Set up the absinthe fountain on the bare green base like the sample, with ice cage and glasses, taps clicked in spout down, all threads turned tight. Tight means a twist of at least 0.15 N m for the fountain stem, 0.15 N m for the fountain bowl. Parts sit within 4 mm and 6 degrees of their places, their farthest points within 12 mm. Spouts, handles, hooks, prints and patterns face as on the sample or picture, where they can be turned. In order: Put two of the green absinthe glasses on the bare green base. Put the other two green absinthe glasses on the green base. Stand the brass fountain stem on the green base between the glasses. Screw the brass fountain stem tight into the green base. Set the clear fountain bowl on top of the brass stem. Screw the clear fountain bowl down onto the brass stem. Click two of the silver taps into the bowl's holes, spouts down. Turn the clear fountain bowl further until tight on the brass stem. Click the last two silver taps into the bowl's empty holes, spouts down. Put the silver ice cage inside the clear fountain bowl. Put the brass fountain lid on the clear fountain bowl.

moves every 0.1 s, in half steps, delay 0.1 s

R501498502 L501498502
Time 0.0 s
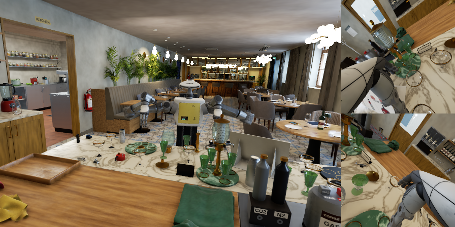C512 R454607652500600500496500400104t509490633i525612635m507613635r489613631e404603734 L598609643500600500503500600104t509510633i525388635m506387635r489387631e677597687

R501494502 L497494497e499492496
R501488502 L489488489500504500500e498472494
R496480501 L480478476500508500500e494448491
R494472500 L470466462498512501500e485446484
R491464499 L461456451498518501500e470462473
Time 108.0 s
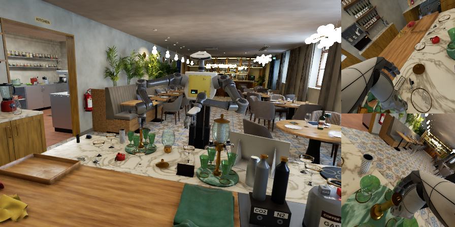C512 R440625680500600500504500600038t514524634i526576636m507579636r489544571e435535730 L543601620500600500567500574077t511496634i526403636m507402635r489456571e647564651

Rt501504501
hold
Rt500501500i500497500m500498500
Rt500506498i499493499m500495499r500500498
Rt501511497i499491498m499493498r500500497
Rt501514496i499491497m499492497r500500497
R503498501500502500500t501515497i499490498m500492498r500500497
R503498501500514500500t501515496m500492498r500500497
R503496501500532500500t501515496r500500497
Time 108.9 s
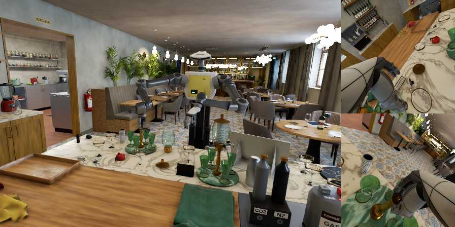C512 R440625680500600500505500600033t515527634i526575635m507578635r489544568e435535730 L543601620500600500567500574077t511496634i526403636m507402635r489456571e647564651

R503498501500554500500t501515497r500500497e502502499
R503498501498574501500t501515497r500501497
R503498501498588501500t501516496i498490497r500501497
R503498501500598500500t501518495i498488497m500491497r500501497e488500530
R503498501499604498500t501519495m500490497
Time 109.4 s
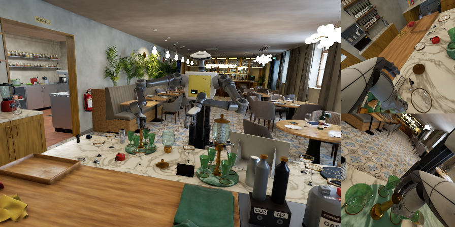C512 R440625680500600500557500582032t515528634i526575636m507578635r489544563e434535734 L543601620500600500567500574077t511496634i526403636m507402635r489456571e647564651

R503498501497604499500t501519495r500501498
R503498501497604499500t501519495e478482569
R502498499497604499500t501519495r500502499
R502498499498604501500t501519495
R502498499498604501500t501519495e485462570
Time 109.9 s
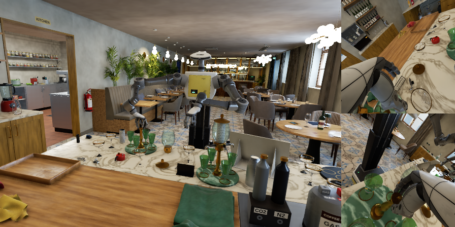C512 R440625681500600500600500499032t515528634i527575636m507578635r489546560e428531751 L543601620500600500567500574077t511496634i526403636m507402635r489456571e647564651

R501498497496604501500t501519495
R499500498496600501500t501519495
R499498498496576501500t501519495
R499498496496546501500t501519495e500470506
R497498497496532501500t501519495
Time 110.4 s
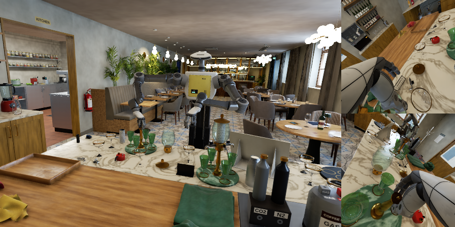C512 R441625681499600501562501421032t515528634i527574636m507578635r489547560e425519766 L543601620500600500567500574077t511496634i526403636m507402635r489456571e647564651

R495498498496528501500t501520495
R495498498498528501500t501520495i497488497
R499498496498528501500t501519495
R499498498498526501500t501520495
R497500499498534501500t501520494m499492498
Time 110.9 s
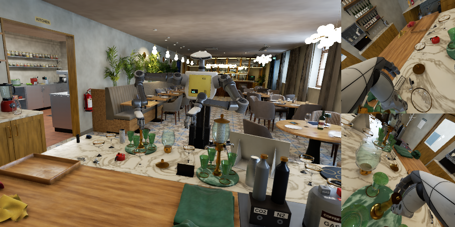C512 R441625681500600501537501407032t515527634i527574636m507577635r489547560e425517769 L543601620500600500567500574077t511496634i526403636m507402635r489456571e647564651

R499500498499550503500t501520494e503564552
R497498499497564503500t502520494
R497498499497574503500t502520494
R497500499496588501500t502521494e512576515
R497498499496600501500t502521494m500493498
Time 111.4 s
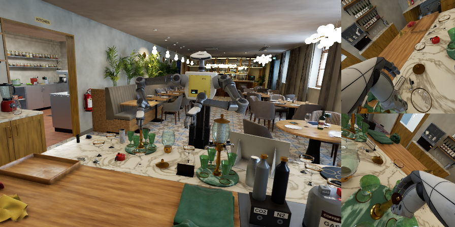C512 R441625681500600501496501400032t515526634i526573636m507576635r489547560e426533782 L543601620500600500567500574077t511496634i526403636m507402635r489456571e647564651

R497498499499604503500t502521494
R497498499501604502500t502521494i498490497
R497498499501604504500t501521494e528590433
R498498501501602504500t502521494e529574420
R498498501501594504500t502522494m500494498
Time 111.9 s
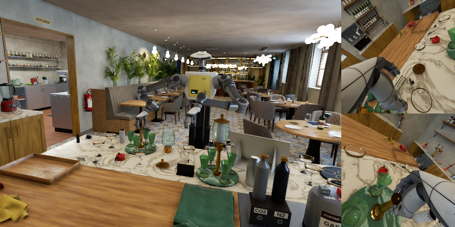C512 R441625680501600500412501453032t514526634i526572635m507575635r489547560e432556774 L543601620500600500567500574077t511496634i526403636m507402635r489456571e647564651

R499498503501578504500t501522494e531554432
R501498502501558502500t502522495i498491498
R501496502503540501500t501522494
Rt501522494
R499498503501506502500t501520495m500494499
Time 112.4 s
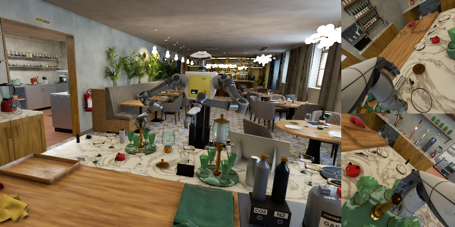C512 R441625680500600500401500513032t515526634i526573635m506576635r489547560e438568760 L543601620500600500567500574077t511496634i526403636m507402635r489456571e647564651

Rt501521494m500494498
Rt501521494
R501498502500500500500t501522494
Rt501521494
Rt501522494i498490497
Rt501521494
Rt501515497i499493499m500495499
Rt500504500i500498500m500499500
Rt500499500i500501500m500501500
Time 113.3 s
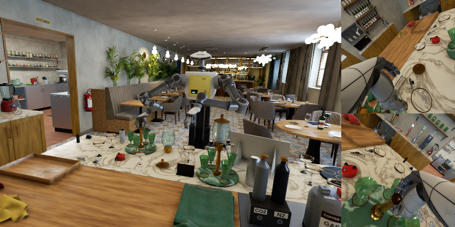C512 R441625680500600500402500519032t515526634i526573635m506576635r489547560e439569759 L543601620500600500567500574077t511496634i526403636m507402635r489456571e647564651

hold
Ri500501500m500501500
Rt500500499i500501500m500501500
Rt500498500i500504500m500504500
Rt499494500i500509500m500507500r500498504
Rt499492500i500509500m500507500r500499505
Rt499495500r500499506
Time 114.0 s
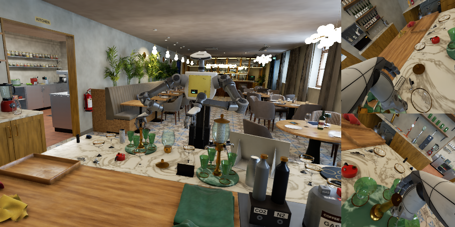C512 R440625680500600500402500519042t514521634i526578636m506581635r489546561e439569759 L543601620500600500567500574077t511496634i526403636m507402635r489456571e647564651

Rr500499506
Rr500499505
R504498500500496500500t500501500r500498504
R503496501501480502500
R501496504501462502500
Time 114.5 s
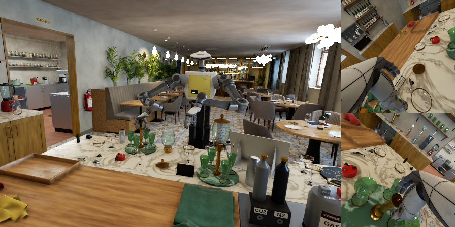C512 R441625680500600500402500518052t513516634i526584636m506585635r489544570e439569759 L543601620500600500567500574077t511496634i526403636m507402635r489456571e647564651

R501496504500442500500r500500501
R501498504499424498500e468442551
R501498504497410499500
R501496504497400499500
R503496503500396500500e473414558
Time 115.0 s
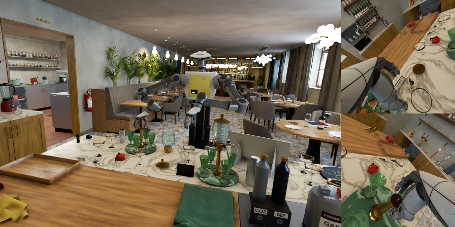C512 R440625680499600501405500468051t513517634i526584636m506585635r489543571e432556771 L543601620500600500567500574077t511496634i526403636m507402635r489456571e647564651

R503496503499396498500
R503496501499396498500
R501496502497400499500
R501496502497414497500
R501496502499428496500
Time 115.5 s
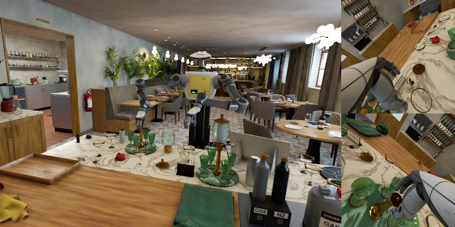C512 R441625680498600501482501402051t513517634i526584636m506585635r489544571e427535781 L543601620500600500567500574077t511496634i526403636m507402635r489456571e647564651

R501496502499436498500
R500494500499450498500e495438444
R500494500500466500500
R501496502500474500500e501456448 Le495498498
R501498504501474502500
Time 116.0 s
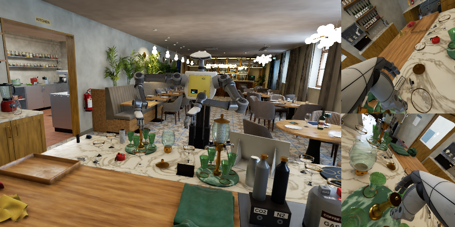C512 R440625680500600500535500406051t513517634i526584636m506585635r489544571e425519771 L543601619500600500567500574077t511496634i526403636m507402635r489456571e647564651

R505496502501474502500
R506496500502472499500
R507496502502472499500
R505496502502466499500
R503498501503440501500e500554485 Le499500498
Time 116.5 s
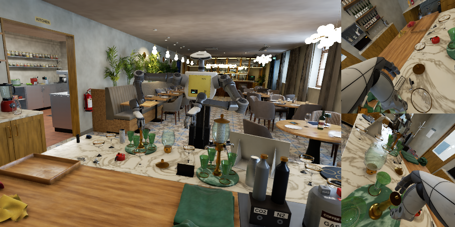C512 R440625680499600499557500418051t513517634i526584636m506585635r489543571e425516765 L543601620500600500567500574077t511496634i526403636m507402635r489456571e647564651

R504498500502412499500
R503498501502400499500
R502496499500398500500e515548423
R503498501503396501500
R503498501503396501500
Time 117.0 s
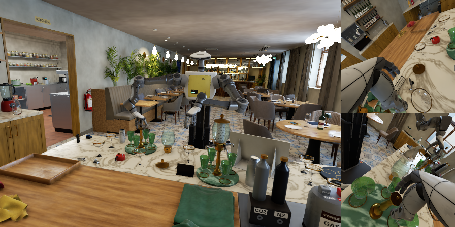C512 R440625680500600499596500472051t513517634i526584636m506585635r489544571e427529755 L543601620500600500567500574077t511496634i526403636m507402635r489456571e648564651

R501498502503396503500e528526412
R501498502501396504500
R500496500501396504500e527506427
R500498500501398504500
R500498500502404506500e522500451
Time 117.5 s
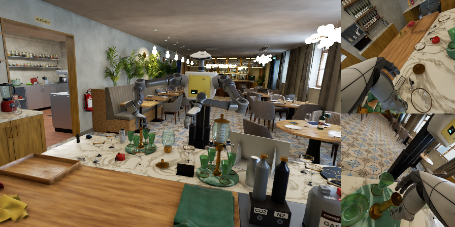C512 R440625680501600499570500572051t513517634i526584636m506585635r489544571e433534736 L543601620500600500567500574077t511496634i526403636m507402635r489456571e648564651

R501498502502416506500
R501496502501434504500
R503498501501454502500
R502498499499476503500
hold
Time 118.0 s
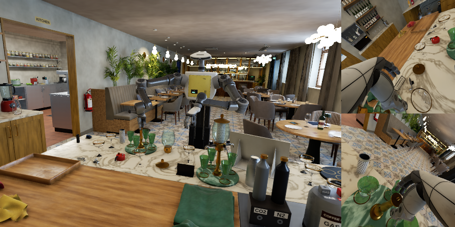C512 R440625680501600500507500600051t513517634i526584636m506585635r489544571e435534730 L543601620500600500567500574077t511496634i526403636m507402635r489456571e647564651

R503498501501500502500
hold
Rt500502500i500498500m500498500
Rt501505500i500494500m500495500
hold
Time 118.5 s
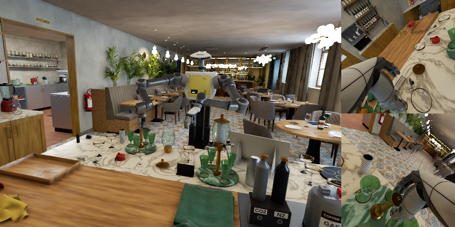C512 R440625680500600500504500600051t513517634i526584636m506585635r489544571e435534730 L543601620500600500567500574077t511496634i526403636m507402635r489456571e647564651

Rt501504500i500494500m501495500
Rt501504500i500494500m501495500
Ri500494500m500495500
Rt501503500i500494500m500498500
Rt501503501i499499500m500501500
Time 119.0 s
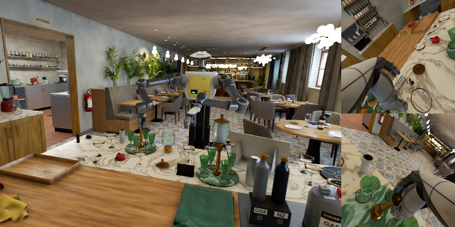C512 R440625680500600500504500600037t514524634i526575636m507578636r489544571e435534730 L543601620500600500567500574077t511496634i526403636m507402635r489456571e647564651

Rt500499500i499497499m500499499
Rt501510498i499493498m500494498r500500499
Rt502520494i498486496m499488496r500500497
Rt502528491i498483495m499485495
R503496501500502500500t502526492r500500497
R503496501500516500500t502526492i498483496r500500497
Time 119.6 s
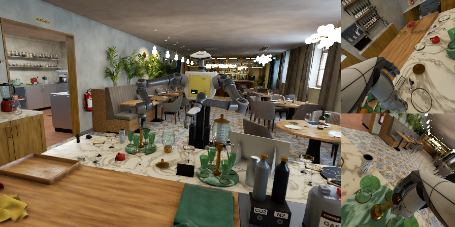C512 R440625680500600500504500600032t515527634i526573635m506576635r489544569e435534730 L543601620500600500567500574077t511496634i526403636m507402635r489456571e647564651

R503496501498536501500t502526492r500500497
R503496501498558501500t502526492r500500497
R503496501500578500500t502526492i497484495r500501497e497502510
R503498501500594500500t502526492r500501497
R504498500498604501500t502526492r500501497
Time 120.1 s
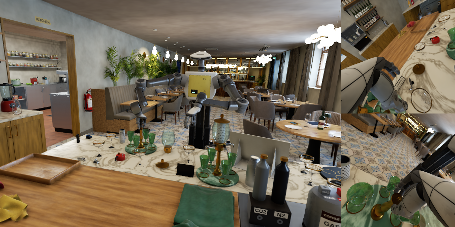C512 R440625681499600501552500585031t515527634i526573636m506576635r489544564e434534732 L543601620500600500567500574077t511496634i526403636m507402635r489456571e647564651

R504496500497608499500t502526492i497483495r500501497e480490547
R504496499497608499500t502526492
R504498499497608499500t502526492r500501499
R503498497496610501500t502526492r500501499e478474575
R503498497496610501500t502526492
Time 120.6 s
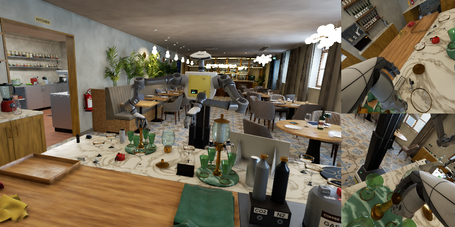C512 R441625681499600501600501502032t515527634i526573636m506576635r489546561e429531747 L543601620500600500567500574077t511496634i526403636m507402635r489456571e648564651

R500498496497606499500t502526492
R499498496497596499500t502526492m500487496e491458553
R499498496496586501500t502527492
R496498495497574503500t501527492
R496498495496554501500t502527492
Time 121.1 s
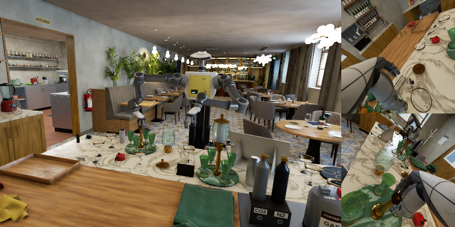C512 R441625681499600502564502423032t515526634i526573636m507575635r489546560e425520764 L543601620500600500567500574077t511496634i526403636m507402635r489456571e647564651

R494498496496536501500t502527492
R494498496498530501500t502527491e499500509
R497498497498528501500t502528491
R497498499498528501500t502527491
R497498499498528501500t502528491i497485495m499489496
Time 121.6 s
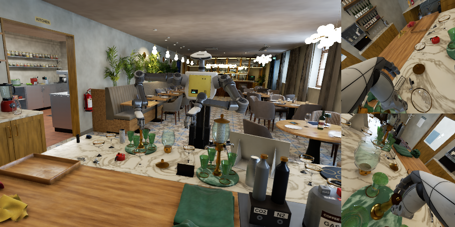C512 R441625680500600502536502407032t514525634i526572636m507575635r489546560e425517768 L543601620500600500567500574077t511496634i526403636m507402635r489456571e647563651

R497498499496528501500t502528491e501538530
R497498499498540501500t502528491
R497498499499560503500t502529491
R496498500499574503500t502528492
R496498500498586501500t502528492
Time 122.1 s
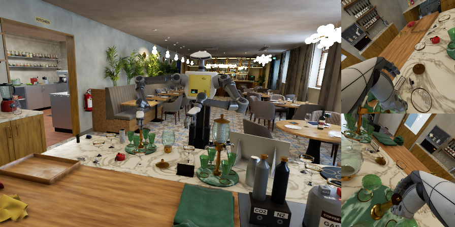C512 R442625680500600502495502400032t514525634i526572635m506574634r489546560e426529779 L543601620500600500567500574077t511496634i526403636m507402635r489456571e647563651

R496498500499598503500t502528492e512578493
R496498500499600503500t502529491
R496498500499594503500t502529491
R496498501499576503500t502529492i498486496m500490497e517562457
R499496503501554504500t502529492
